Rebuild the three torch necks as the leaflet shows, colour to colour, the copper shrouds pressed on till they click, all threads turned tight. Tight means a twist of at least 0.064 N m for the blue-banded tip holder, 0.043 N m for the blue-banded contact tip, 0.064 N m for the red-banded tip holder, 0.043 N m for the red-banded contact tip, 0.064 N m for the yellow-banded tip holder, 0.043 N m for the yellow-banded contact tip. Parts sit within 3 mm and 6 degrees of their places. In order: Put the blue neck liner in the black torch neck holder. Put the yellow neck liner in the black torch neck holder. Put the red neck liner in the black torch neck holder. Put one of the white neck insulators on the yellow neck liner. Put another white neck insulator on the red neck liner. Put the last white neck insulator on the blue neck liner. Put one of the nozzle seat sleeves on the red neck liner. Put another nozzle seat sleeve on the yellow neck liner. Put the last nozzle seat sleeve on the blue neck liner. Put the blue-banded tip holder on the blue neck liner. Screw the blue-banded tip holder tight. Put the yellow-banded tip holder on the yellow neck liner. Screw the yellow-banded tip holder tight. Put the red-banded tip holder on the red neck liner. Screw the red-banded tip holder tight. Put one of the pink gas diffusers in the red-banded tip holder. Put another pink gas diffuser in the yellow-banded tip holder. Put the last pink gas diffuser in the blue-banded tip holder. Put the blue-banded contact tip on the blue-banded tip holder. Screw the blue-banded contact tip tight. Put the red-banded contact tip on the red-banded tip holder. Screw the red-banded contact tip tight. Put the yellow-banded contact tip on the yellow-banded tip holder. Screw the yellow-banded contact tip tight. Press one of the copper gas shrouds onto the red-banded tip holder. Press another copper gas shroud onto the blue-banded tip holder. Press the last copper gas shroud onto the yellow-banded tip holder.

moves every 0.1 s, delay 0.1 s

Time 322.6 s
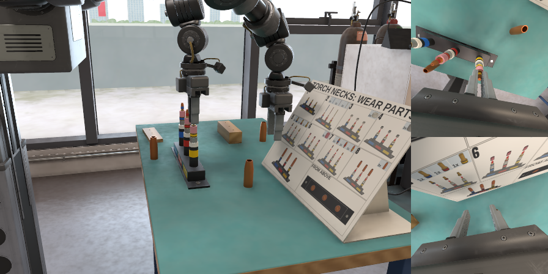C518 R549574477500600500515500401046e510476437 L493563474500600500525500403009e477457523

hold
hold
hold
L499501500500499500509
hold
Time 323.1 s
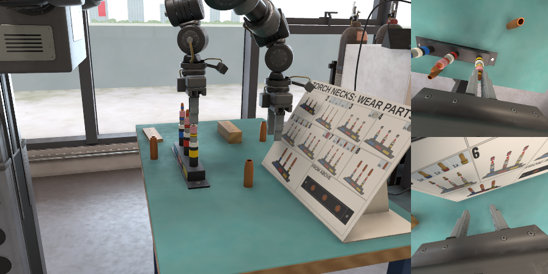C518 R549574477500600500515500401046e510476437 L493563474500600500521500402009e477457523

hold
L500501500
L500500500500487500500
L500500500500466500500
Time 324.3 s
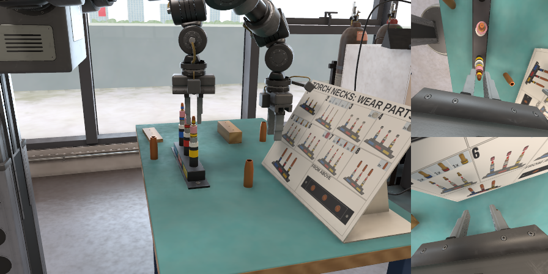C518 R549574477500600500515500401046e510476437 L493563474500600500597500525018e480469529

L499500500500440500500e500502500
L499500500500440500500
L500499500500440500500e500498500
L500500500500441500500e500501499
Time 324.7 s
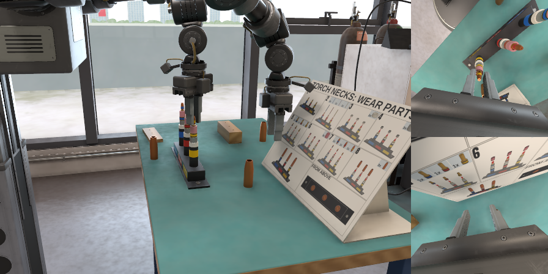C518 R549574477500600500515500401046e510476436 L493563474500600500547500588018e480471529

L500499501500440500500e500496500
L499500500500440500500
L500499500500440500500e500499500
L500501500500441500500e500501500
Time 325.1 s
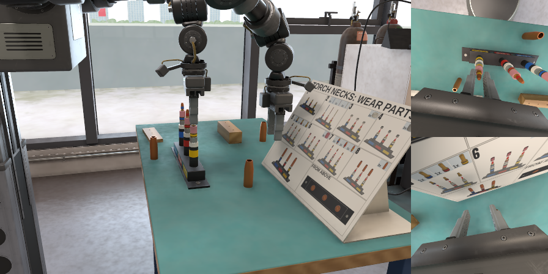C518 R549574477500600500515500401046e510476437 L493563475500600500468500595018e481471529

L500500500500441500500e499495498
L499500500500440500500
L499499500500440500500e500498501
L499500501500441500500e500500500
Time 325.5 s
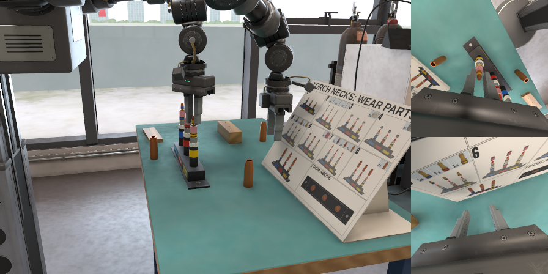C518 R549574477500600500515500401046e510476436 L493563474500600500409500542018e481471530

L500499501500440500500e500497500
L500500500500440500500e500503499
L500500500500440500500e500500500
L500500500500441500500e500501500
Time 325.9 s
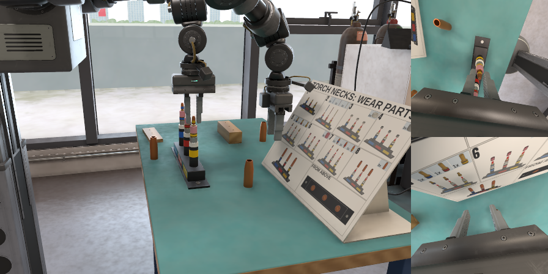C518 R549574477500600500515500401046e510476437 L493563475500600500407500462018e481471529

L500499500500441500500e500497501
L500500500499441500500
L499500500499452500500e500505501
L500500500500474500500
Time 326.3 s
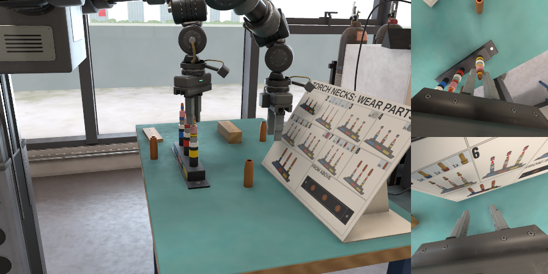C518 R549574477500600500515500401046e510476436 L493563475500600500459500409018e481472530

hold
L500499500500499500500
hold
hold
L500500500500500500489
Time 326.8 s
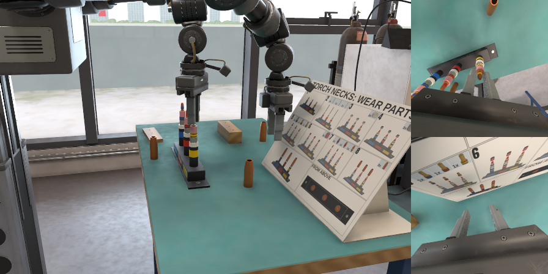C518 R549574477500600500515500401046e510476436 L493563475500600500466500406018e481472530

hold
hold
hold
L500500501
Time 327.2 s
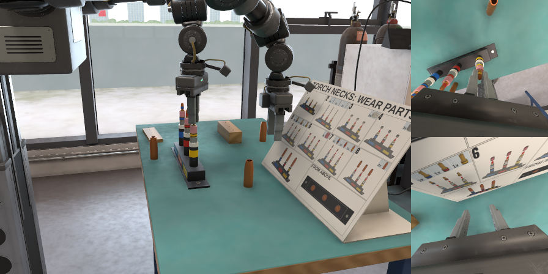C518 R549574477500600500515500401046e510476436 L493563474500600500466500406009e481472530

hold
L500500501500504500497
L500500501500523500500
L500500501500544500500
L500500501500557500500
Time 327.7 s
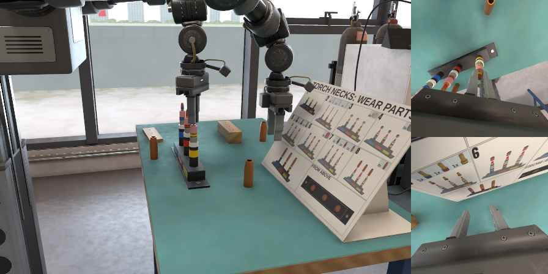C518 R549574477500600500515500401046e510476436 L493563474500600500449500414008e480470530

L500500501501560500500e498484494
L499500501501561500500
L499501501500561500500e496481490
L499501501500560500500
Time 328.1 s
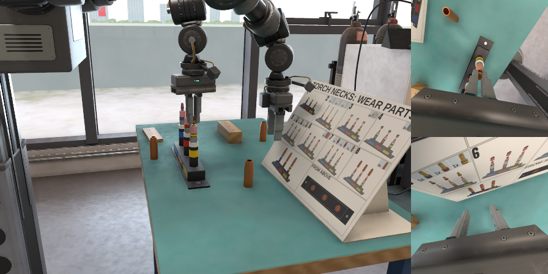C518 R549574477500600500515500401046e510476437 L493563475500600500403500478008e479464527

L499501501500560500500e497490494
L499501501501560500504e498494495
L499501501501560500500e499498497
L499501501500560500500e500500499
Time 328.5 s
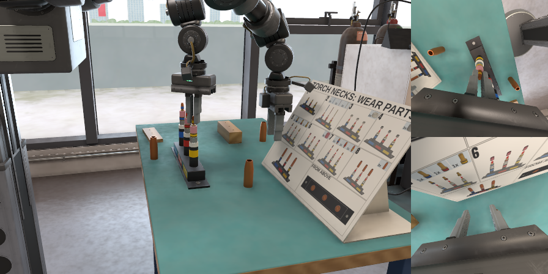C518 R549574477500600500515500401046e510476437 L493563474500600500417500556009e478461525

L499501501500560500500e501503502
L499501501500560500500e500501499
L499501501501560500500e500501499
L499501501501560500500e500501499
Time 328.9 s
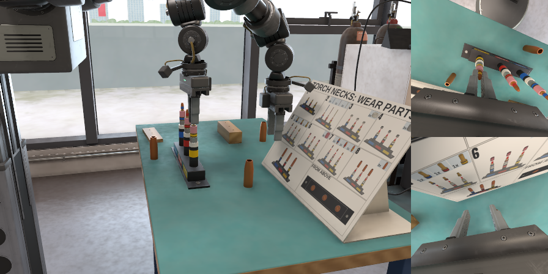C518 R549574477500600500515500401046e510476437 L493563474500600500484500599009e478461525

L499501501500560500500e500500500
L499501501500559500500e500500501
L499501502500560500500e500499500
L499501502500560500500e501503502
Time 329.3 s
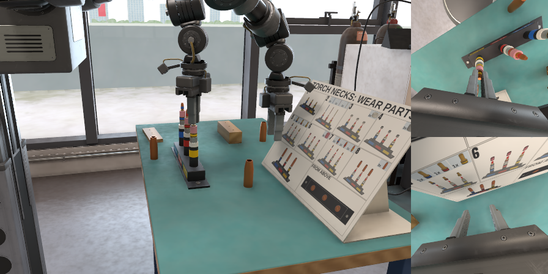C518 R549574477500600500515500401046e510476437 L493563474500600500561500579009e478461525

L499501502500561500500e500500500
L499501502500560500500e500501500
L499501502500560500500e501503502
L499501502500559500500e501503501
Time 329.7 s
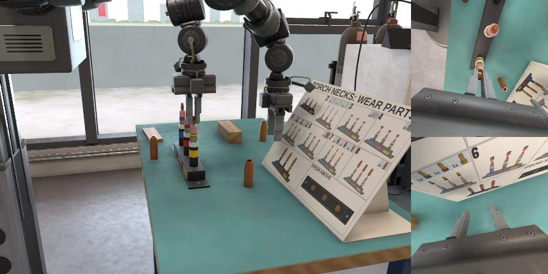C518 R549574477500600500515500401046e510476436 L493563474500600500600500509009e479461525

L499501502500560500500e500500500
L499501502501560500500e499497498
L499501502501560500500
L499501502500560500500
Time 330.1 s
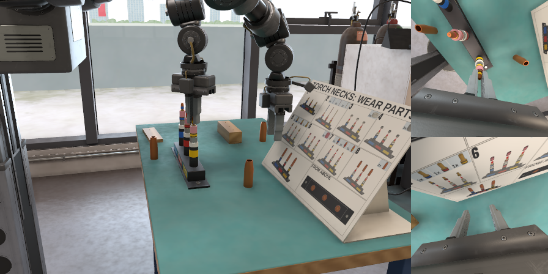C518 R549574477500600500515500401046e510476437 L493563474500600500575500434009e478460525

L500501502500556500500
L500501501501538500500
hold
hold
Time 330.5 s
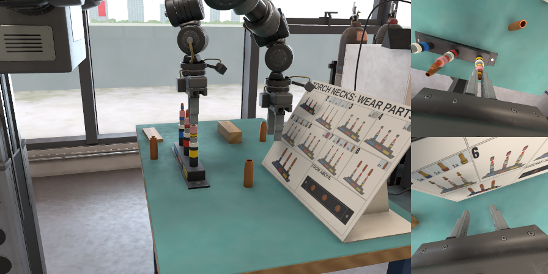C518 R549574477500600500515500401046e510476437 L493563474500600500521500402009e477456522

L500501501500500500500
hold
L500501501500500500510
hold
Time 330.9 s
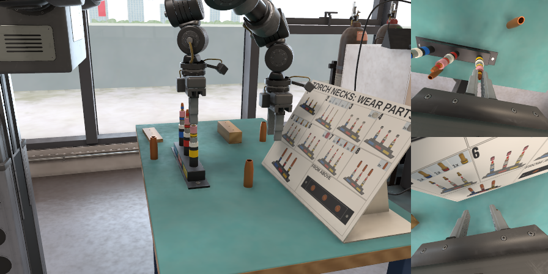C518 R549574477500600500515500401046e510476437 L493563474500600500520500402011e477456522

hold
hold
L499499500500488500500
L499499500500466500500
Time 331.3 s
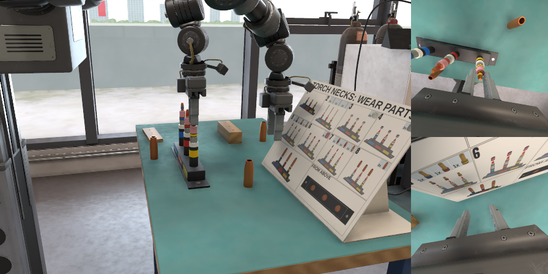C518 R549574477500600500515500401046e510476437 L493563475500600500525500403019e477456523

L500500500500448500500
L500500500500441500500
L500500500500440500500
L500500500500440500500
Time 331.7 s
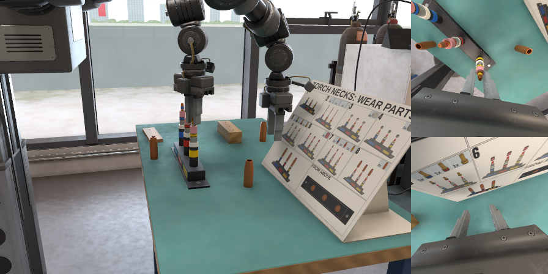C518 R549574477500600500515500401046e510476437 L493563475500600500584500446019e479462526

L500500500500440500500
L500500500500440500500
L500500500500440500500
L500500500501440500500
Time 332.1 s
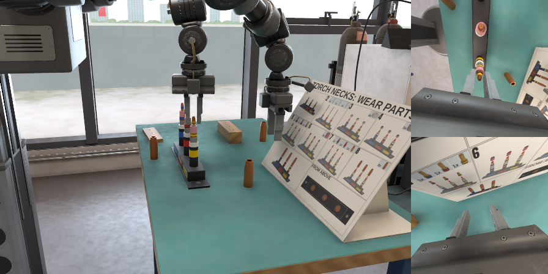C518 R549574477500600500515500401046e510476436 L493563475500600499597500524019e480469529

L499500500501441500500e501507501
L499500500500441500500e500502500
L499500500500440499500e500498500
L500500500500440500500e500501500
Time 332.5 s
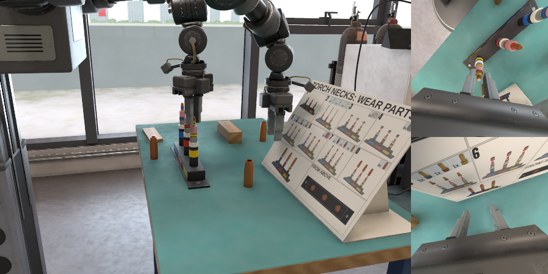C518 R549574477500600500515500401046e510476437 L493563475500600500540500592019e480471529

L500500500500440500500e500498499
L500500500500440500500e500501500
L500499500500440500500e500498500
L499501500500440500500e500502500
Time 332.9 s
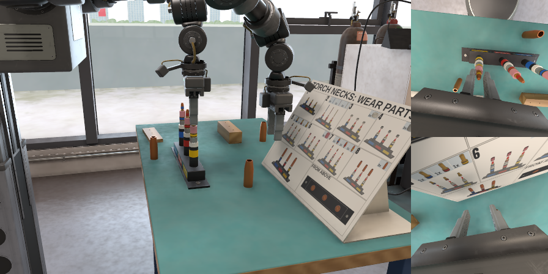C518 R549574477500600500515500401046e510476437 L493563475500600500470500596019e480471529

L500500500500440500500e500499500
L499500500500441500500e500502500
L500499500500440500500e500499500
L500500500500440500500e500501500
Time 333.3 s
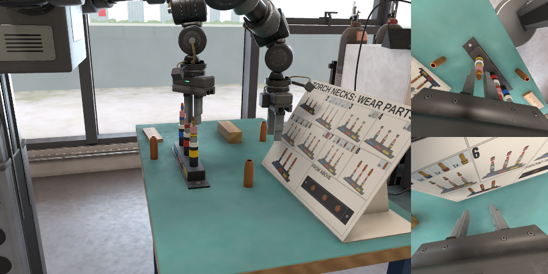C518 R549574477500600500515500401046e510476437 L493563475500600500410500544019e481471529

L500500500500440500500e500498500
L500500500500440500500e500500500
L500499500500440500500e500498500
L499500500500440500500e500502500
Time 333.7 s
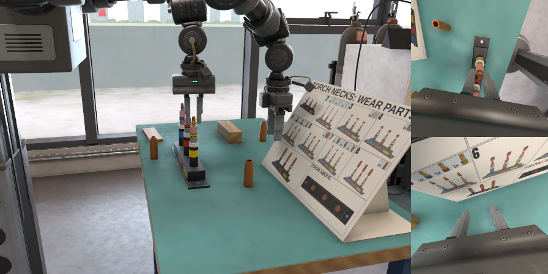C518 R549574477500600500515500401046e510476437 L493563475500600500407500464019e480471529

L500500500500440500500e501502503
L500500500499440500500e500501501
L500500500499453500500
L499500500500474500500
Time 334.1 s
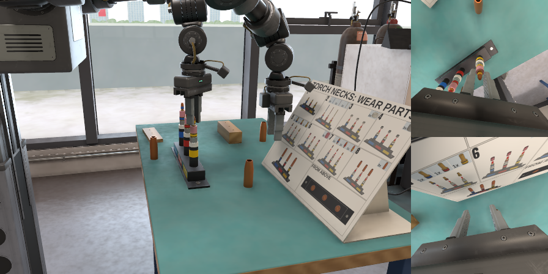C518 R549574477500600500515500401046e510476437 L493563475500600500458500409019e481471530

hold
L500500500
hold
L500500500500500500488
hold
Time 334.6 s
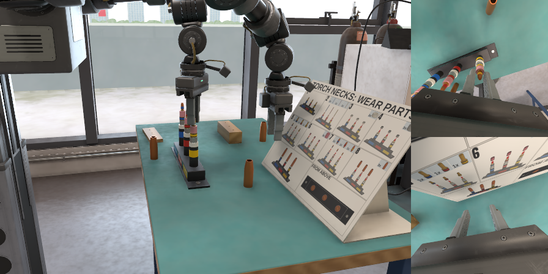C518 R549574477500600500515500401046e510476436 L493563475500600500465500407019e481472530

hold
hold
L500500501500504500500
L500500501500523500500
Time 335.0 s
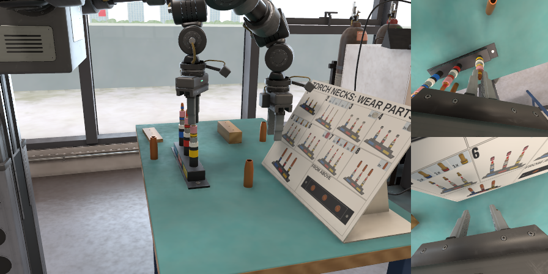C518 R549574477500600500515500401046e510476436 L493563474500600500463500407009e481472530

L500500501500544500500
L500500501500557500500e498485495
L500500501500559500500
L500500501501560500500
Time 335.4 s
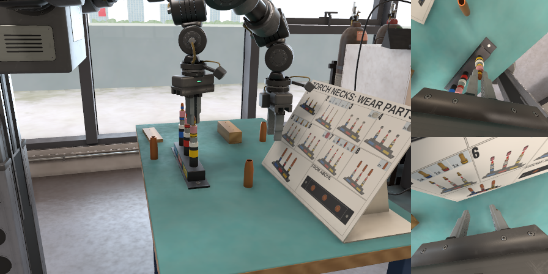C518 R549574477500600500515500401046e510476437 L493563475500600499413500450009e480467528

L500500500501560500500e496482491
L499500500500560500500
L499500500500561500500e497489494
L499500500500560500500e499497497
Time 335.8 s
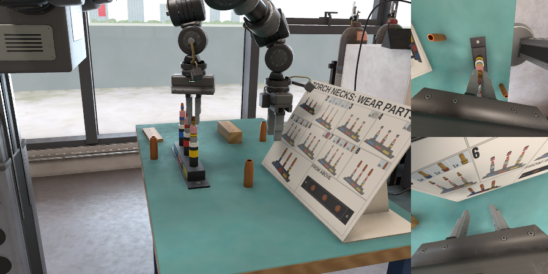C518 R549574477500600500515500401046e510476437 L493563475500600500404500529009e479461526

L499500500500560500500e500501499
L499500501500559500500e501503502
L499500501500560500500
L498500501501560500500e500500500
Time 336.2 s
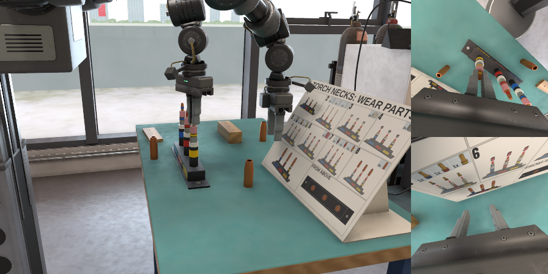C518 R549574477500600500515500401046e510476437 L493563474500600500456500590009e479461526

L498500501501560500500
L498500501500560500500e501503502
L498500501500560500500e500500501
L498500501500560500500e501504502
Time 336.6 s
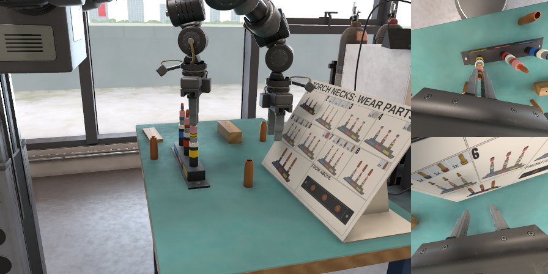C518 R549574477500600500515500401046e510476437 L493564474500600500535500594009e479461525

L498500502501560500500e500501499
L498500502501559500500e500500500
L499500502501560500500e500500500
L499500502500560500500
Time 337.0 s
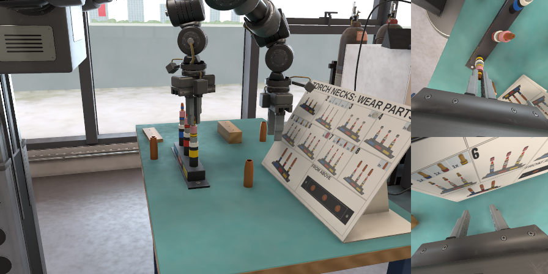C518 R549574477500600500515500401046e510476436 L493564474500600500592500538009e479461525

L499500502500560500500e500500500
L499500502501560500500e500500500
L499500502501559500500e501504501
L499500502501559500500
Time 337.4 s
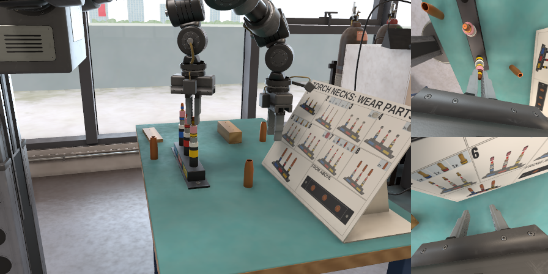C518 R549574477500600500515500401046e510476436 L493564474500600500591500459009e479461525

L500500502501560500500e500500500
L500500502501560500500
L500500502500556500500
L500500502500537500500
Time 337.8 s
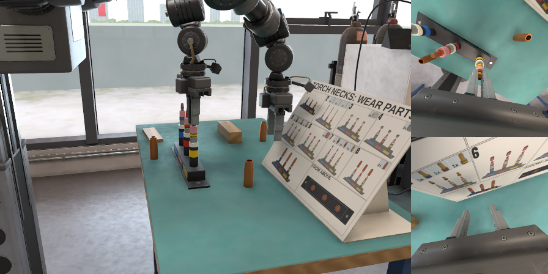C518 R549574477500600500515500401046e510476437 L493564474500600499534500406009e478460524

hold
L500500501501503500500
hold
hold
